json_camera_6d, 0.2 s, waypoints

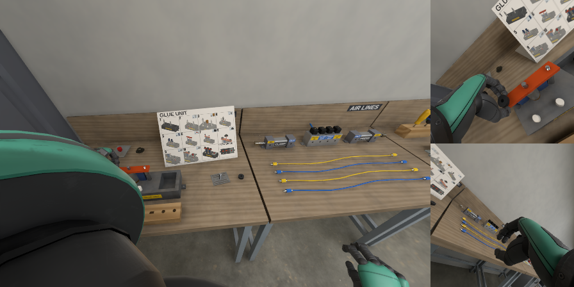R 345 294 400, 31 13 94, 11 -99 10, 19, tips 15 30 124, 24 64 125, 6 64 125, -10 40 66, -22 39 59. L -439 106 669, 0 77 64, 0 64 -77, 25, tips 15 -26 125, 24 -65 126, 7 -66 126, -10 -40 66, -21 -39 60. Base. Head 34 40. Camera 667, 0 -77 -64
{"right": {"position": [0.345, 0.294, 0.400], "rotation": [-0.944, -0.075, 0.321, 0.114, -0.988, 0.103], "gripper": 0.019, "thumb": [0.015, 0.030, 0.124], "index": [0.024, 0.064, 0.125], "middle": [0.006, 0.064, 0.125], "ring": [-0.010, 0.040, 0.066], "little": [-0.022, 0.039, 0.059]}, "left": {"position": [-0.439, 0.106, 0.669], "rotation": [1.000, 0.004, 0.001, -0.002, 0.638, -0.770], "gripper": 0.025, "thumb": [0.015, -0.026, 0.125], "index": [0.024, -0.065, 0.126], "middle": [0.007, -0.066, 0.126], "ring": [-0.010, -0.040, 0.066], "little": [-0.021, -0.039, 0.060]}, "base": [0.000, 0.000, 0.000], "head": [0.600, 0.691]}

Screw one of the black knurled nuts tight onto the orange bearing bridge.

{"right": {"position": [0.345, 0.293, 0.400], "rotation": [-0.944, -0.075, 0.321, 0.114, -0.988, 0.103], "gripper": 0.020, "thumb": [0.015, 0.030, 0.124], "index": [0.024, 0.064, 0.125], "middle": [0.006, 0.064, 0.125], "ring": [-0.010, 0.040, 0.066], "little": [-0.021, 0.039, 0.059]}, "left": {"position": [-0.439, 0.106, 0.669], "rotation": [1.000, 0.004, 0.000, -0.002, 0.637, -0.771], "gripper": 0.008, "thumb": [0.016, -0.044, 0.120], "index": [0.023, -0.059, 0.124], "middle": [0.006, -0.057, 0.123], "ring": [-0.010, -0.040, 0.065], "little": [-0.021, -0.039, 0.059]}, "base": [0.000, 0.000, 0.000], "head": [0.599, 0.691]}
